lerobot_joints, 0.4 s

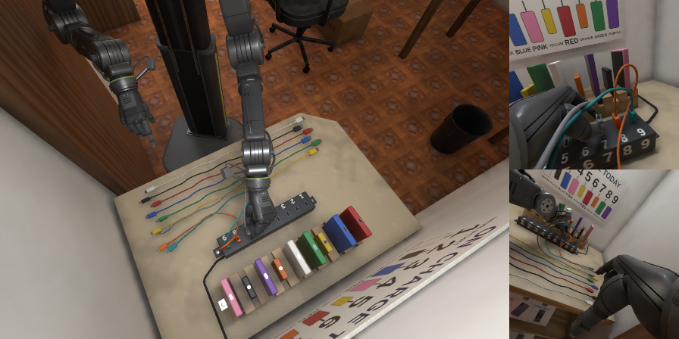R joints 7 10 -51 113 -9 -60 35, 408 80 142, 18 24 -95, 88 39 26, 60, tips 13 -11 103, 13 88 104, 5 36 63, -9 33 56, -18 33 50. L joints 13 15 8 67 13 -22 37, 613 375 63, 54 -25 -81, -70 -66 -27, 3, tips 13 -29 105, 14 -52 106, 5 -37 53, -9 -36 47, -19 -35 43. Torso joints 937. Base. Camera 763 405 759, -42 -6 -90, -16 99 1
{"right_j1.pos": 7.0, "right_j2.pos": 9.7, "right_j3.pos": -51.1, "right_j4.pos": 112.6, "right_j5.pos": -8.6, "right_j6.pos": -60.3, "right_j7.pos": 35.1, "right_grip.pos": 75, "right_thumb_x.pos": 12.7, "right_thumb_y.pos": -10.6, "right_thumb_z.pos": 103.2, "right_index_x.pos": 12.7, "right_index_y.pos": 87.6, "right_index_z.pos": 104.3, "right_middle_x.pos": 5.0, "right_middle_y.pos": 36.5, "right_middle_z.pos": 62.6, "right_ring_x.pos": -8.6, "right_ring_y.pos": 33.5, "right_ring_z.pos": 55.8, "right_little_x.pos": -18.0, "right_little_y.pos": 32.9, "right_little_z.pos": 49.9, "left_j1.pos": 13.3, "left_j2.pos": 14.7, "left_j3.pos": 8.4, "left_j4.pos": 67.5, "left_j5.pos": 12.7, "left_j6.pos": -22.2, "left_j7.pos": 36.5, "left_grip.pos": 4, "left_thumb_x.pos": 13.2, "left_thumb_y.pos": -29.2, "left_thumb_z.pos": 104.8, "left_index_x.pos": 14.2, "left_index_y.pos": -52.4, "left_index_z.pos": 106.2, "left_middle_x.pos": 5.3, "left_middle_y.pos": -37.3, "left_middle_z.pos": 53.2, "left_ring_x.pos": -8.8, "left_ring_y.pos": -35.8, "left_ring_z.pos": 47.5, "left_little_x.pos": -18.8, "left_little_y.pos": -34.8, "left_little_z.pos": 43.2, "t1.pos": 936.7, "forward.pos": 0.0, "left.pos": 0.0, "turn_left.pos": 0.0}

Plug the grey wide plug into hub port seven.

{"right_j1.pos": 7.1, "right_j2.pos": 9.6, "right_j3.pos": -51.1, "right_j4.pos": 112.5, "right_j5.pos": -8.5, "right_j6.pos": -60.3, "right_j7.pos": 35.1, "right_grip.pos": 75, "right_thumb_x.pos": 12.5, "right_thumb_y.pos": -10.3, "right_thumb_z.pos": 103.3, "right_index_x.pos": 12.6, "right_index_y.pos": 89.1, "right_index_z.pos": 104.2, "right_middle_x.pos": 5.5, "right_middle_y.pos": 36.8, "right_middle_z.pos": 62.9, "right_ring_x.pos": -8.7, "right_ring_y.pos": 33.5, "right_ring_z.pos": 55.9, "right_little_x.pos": -17.7, "right_little_y.pos": 33.0, "right_little_z.pos": 49.8, "left_j1.pos": 13.5, "left_j2.pos": 14.4, "left_j3.pos": 8.7, "left_j4.pos": 66.8, "left_j5.pos": 12.3, "left_j6.pos": -21.7, "left_j7.pos": 36.6, "left_grip.pos": 0, "left_thumb_x.pos": 13.6, "left_thumb_y.pos": -43.4, "left_thumb_z.pos": 99.9, "left_index_x.pos": 15.7, "left_index_y.pos": -37.3, "left_index_z.pos": 101.0, "left_middle_x.pos": 5.3, "left_middle_y.pos": -37.3, "left_middle_z.pos": 53.1, "left_ring_x.pos": -8.8, "left_ring_y.pos": -35.9, "left_ring_z.pos": 47.3, "left_little_x.pos": -17.7, "left_little_y.pos": -34.9, "left_little_z.pos": 43.5, "t1.pos": 936.5, "forward.pos": 0.0, "left.pos": 0.0, "turn_left.pos": 0.0}
